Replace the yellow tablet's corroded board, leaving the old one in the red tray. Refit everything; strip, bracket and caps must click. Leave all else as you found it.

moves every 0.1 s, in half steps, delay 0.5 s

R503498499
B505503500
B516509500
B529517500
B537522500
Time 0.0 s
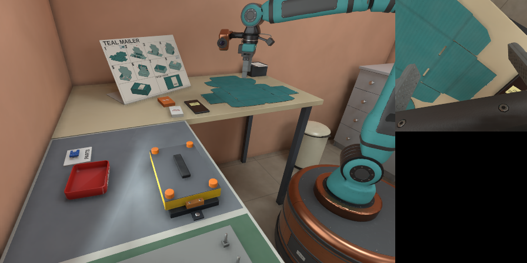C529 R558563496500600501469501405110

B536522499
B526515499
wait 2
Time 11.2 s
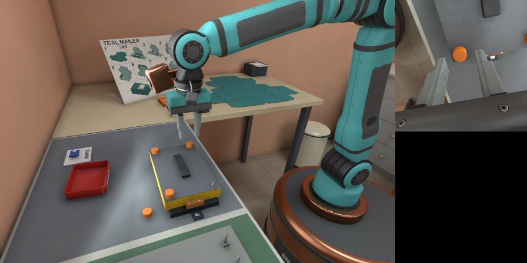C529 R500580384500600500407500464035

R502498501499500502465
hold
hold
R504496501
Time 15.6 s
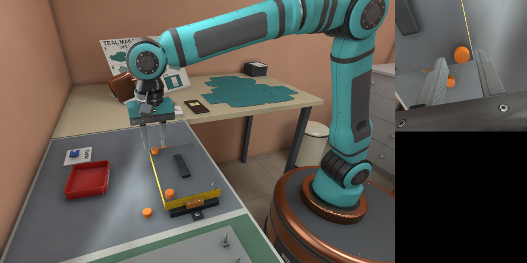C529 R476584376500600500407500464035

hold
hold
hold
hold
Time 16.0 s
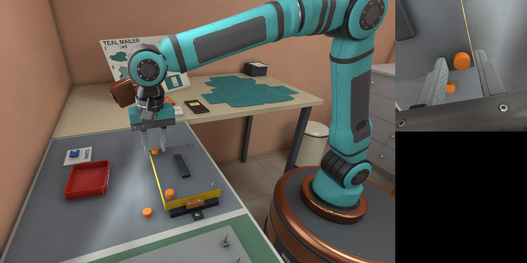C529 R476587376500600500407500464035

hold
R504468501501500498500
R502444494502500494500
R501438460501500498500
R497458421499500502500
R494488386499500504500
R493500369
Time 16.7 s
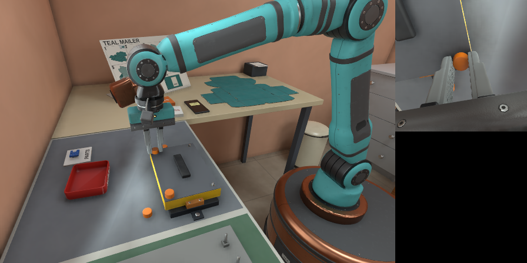C529 R476587376500600500407500464019

R492510365
R492516365
R492524367
R493532369
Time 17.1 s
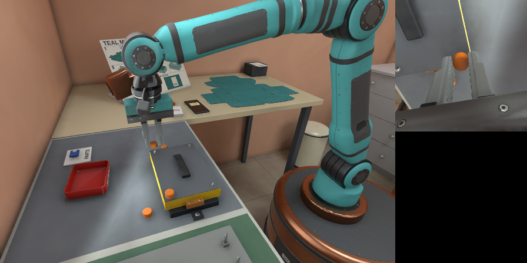C529 R476579371502600501407502465019

R494544378
R495554389
R496560410
R497558434
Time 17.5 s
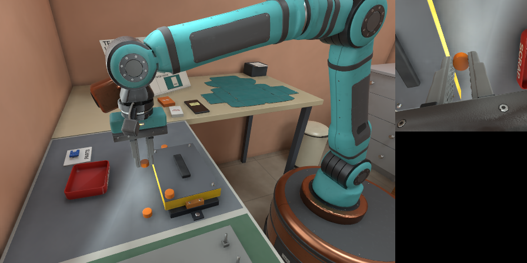C529 R474581350500600501406500465019

R498548461
R502536482
R503520492
hold
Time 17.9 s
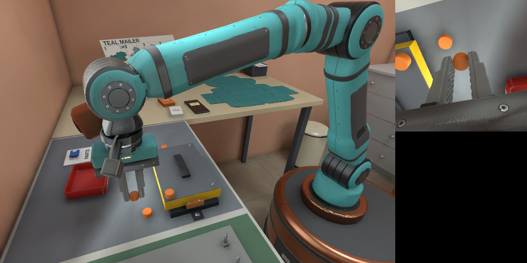C529 R473587331500600501406501465019

hold
hold
R502498501500500500516
hold
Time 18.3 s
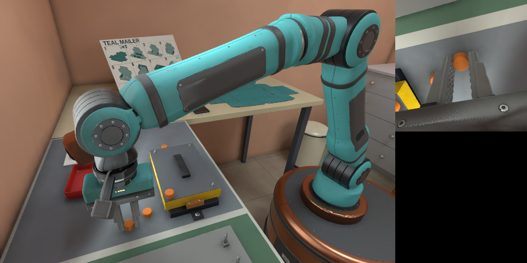C529 R472596322500600500406500465019

hold
hold
R503492503
R505470504
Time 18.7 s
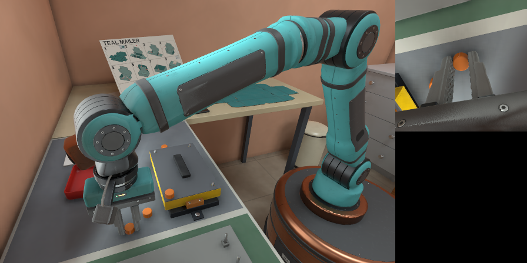C529 R472597321500600500406500465019

R510442508
R526414517
R542402531
R565412547
R580430558
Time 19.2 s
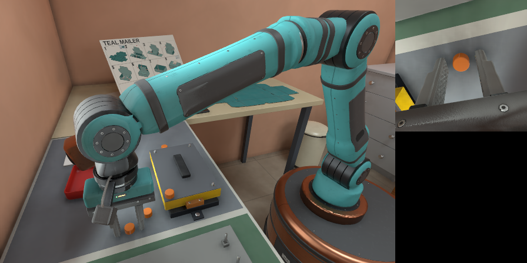C529 R472597321500600500406500465035

R587460563
R583486561
R561518544
R534540526
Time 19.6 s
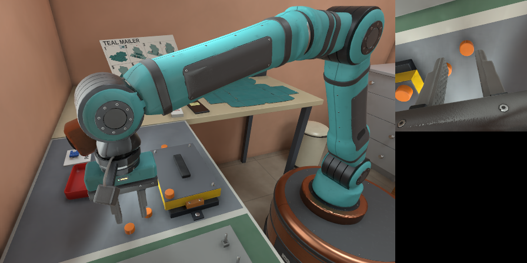C529 R475587323500600500406500465035

R514544509
R503536503
R504518501
hold
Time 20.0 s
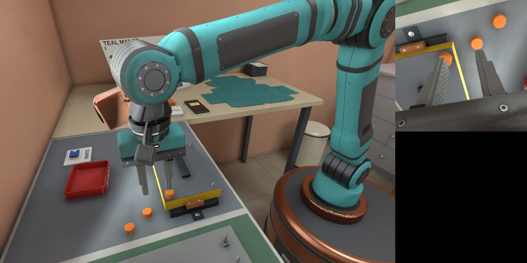C529 R487579333500600500406500465035

R502500501
hold
R502498501499500502465
hold
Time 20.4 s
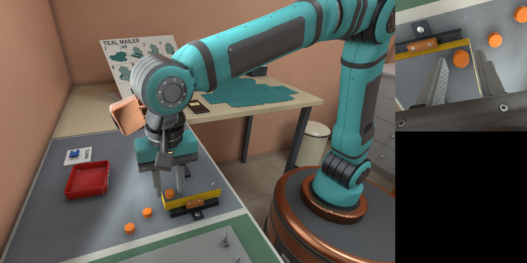C529 R491585335500600500406500465035

hold
hold
hold
hold
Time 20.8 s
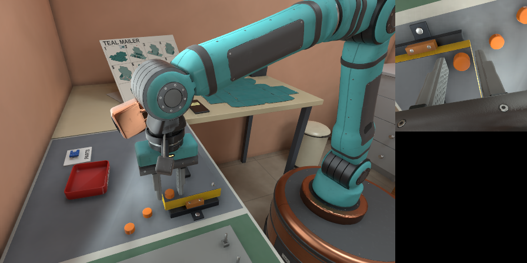C529 R491587336500600500406500465035

hold
hold
hold
hold
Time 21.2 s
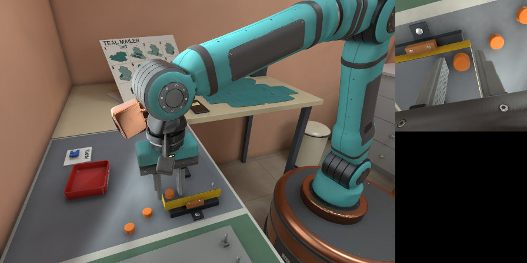C529 R491587336500600500406500465025

R503468503501500496500
R499442497503500492500
R485418476501500496500
R468424451499500502500
R459472438
R461524441499500504500
R474570458
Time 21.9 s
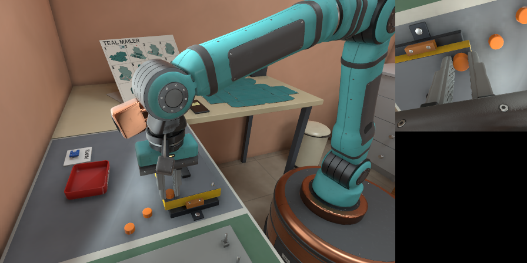C529 R491587335500600500406500465019

R487596477
R496594492
R501582498
R502560501
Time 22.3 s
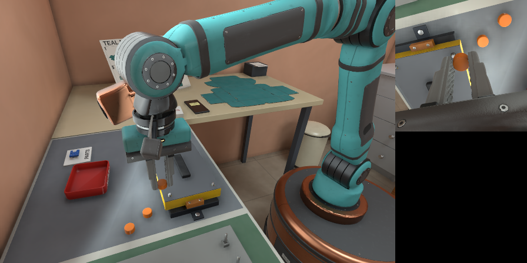C529 R487576330501600501406501465019

R502540501
R504522501
hold
R502500501
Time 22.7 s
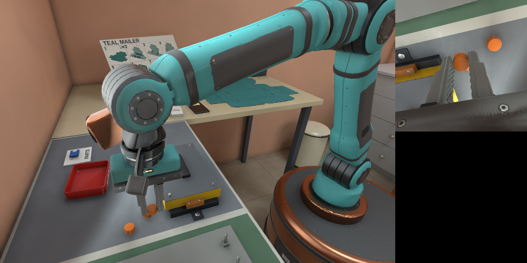C529 R484588324500600500406500465019

hold
hold
R502498501500500500516
hold
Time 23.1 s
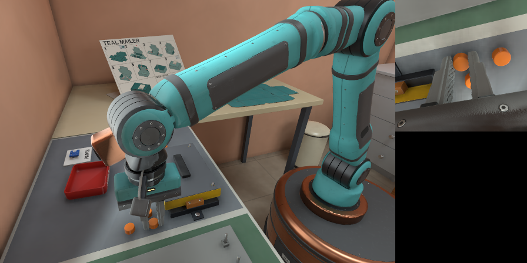C529 R484597324500600500406500465019

hold
hold
R502480501
R501450503
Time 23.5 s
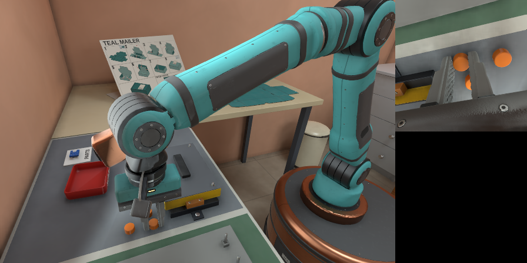C529 R484597324500600500406500465021

R501414503
R503384505
R508382521500500500503
R516402547
R526434580
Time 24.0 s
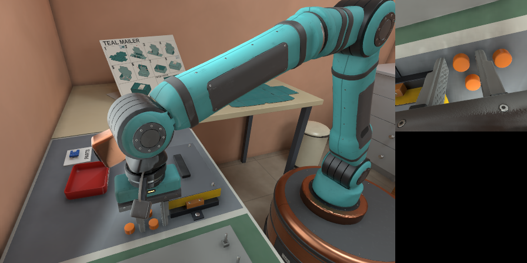C529 R484597324500600500406500465035

R535462609
R539482625
R540492633
R541504632
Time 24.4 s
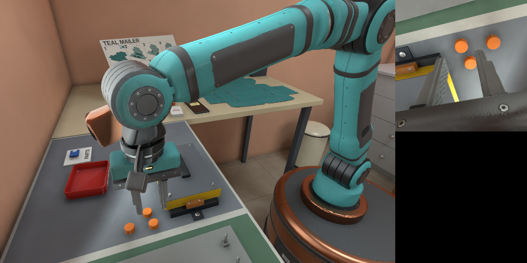C529 R484583325500600500406500465038

R539518625
R532538599
R522556562
R510560528
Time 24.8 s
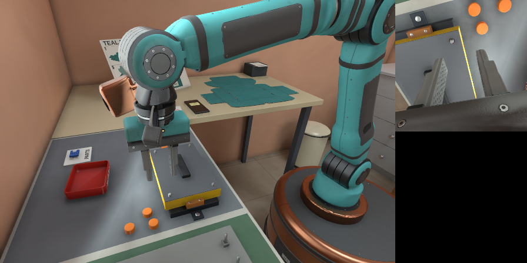C529 R487575337500600500406500465038

R505552510
R503534503
hold
R502504501
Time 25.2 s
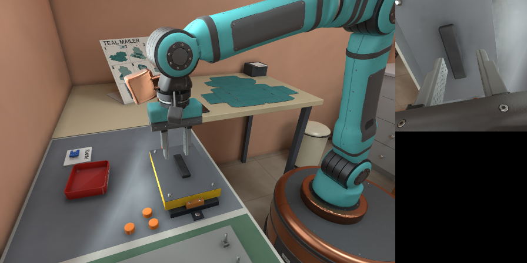C529 R494577359500600500406500465038

hold
R502498501500500500462
hold
hold
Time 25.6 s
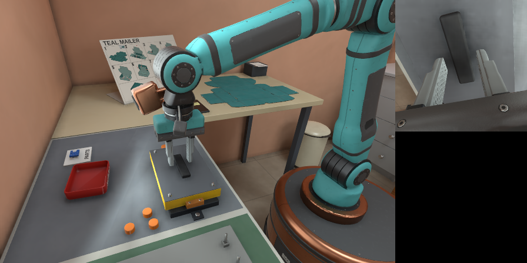C529 R495585362500600500406500465038

hold
hold
hold
R502480501
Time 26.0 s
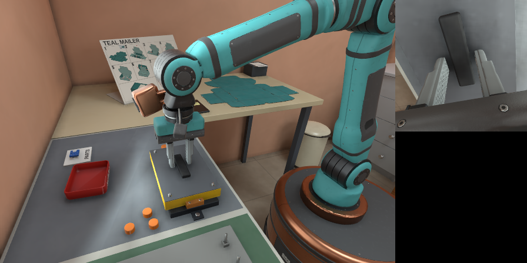C529 R495587363500600500406500465023

R501464503499498502500
R489452515499486502500
R475454530499472502500
R461464542500460500500
R454478548498456499500
R452484549500452500500
R453490552500452500500
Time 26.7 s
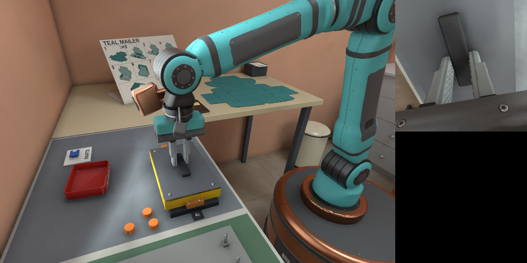C529 R495585363500600500406500465021

R451492551500450500500
R451496551500452500500
R451496553499452502500
R451498551499452502500
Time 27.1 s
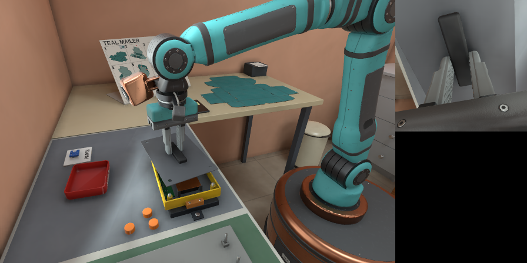C529 R490579368500600500414500449021

R453500552499450502500
R451502551500450500500
R451504551500450500500
R451506553500452500500
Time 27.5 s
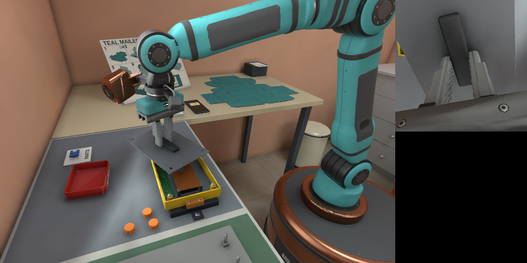C529 R482579375500600500431500428021

R451508551500452500500
R453510552500452500500
R453512552499452502500
R451516551499452502500
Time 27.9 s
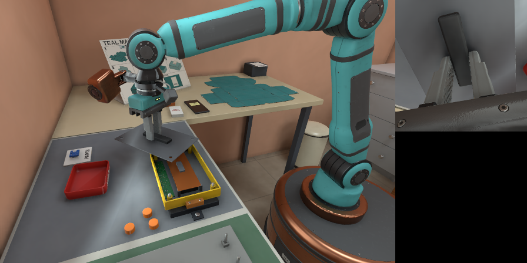C529 R474579383500600500453500412021

R451520553499452502500
R451524551500450500500
R453532552500450500500
R454536550500452500500
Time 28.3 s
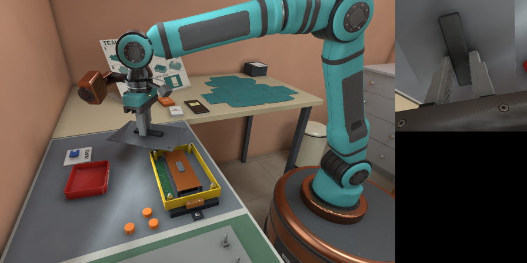C529 R466581391500600500478500402021

R458546545500456500500
R463554540500464500500
R476552528500476500500
R489542515500486500500
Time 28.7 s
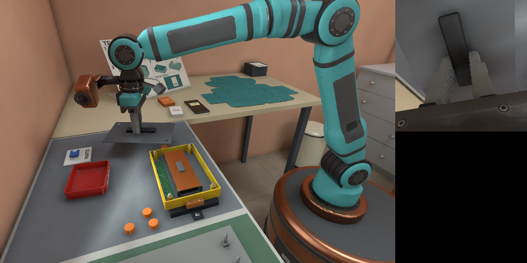C529 R457584399500600500505500400021

R497522508
R501510503
hold
hold
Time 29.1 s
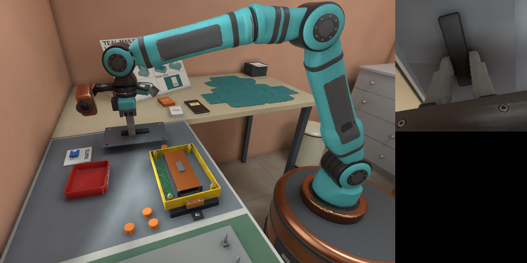C529 R450591407500600500530500404021

hold
R502498501498500499517
hold
hold
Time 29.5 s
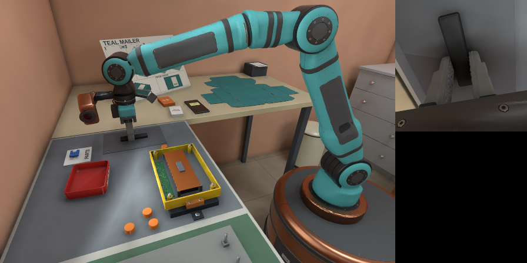C529 R448597408500600501536501407021

hold
R505482497500502500500
R511458493500508500500
R521442482500518500500
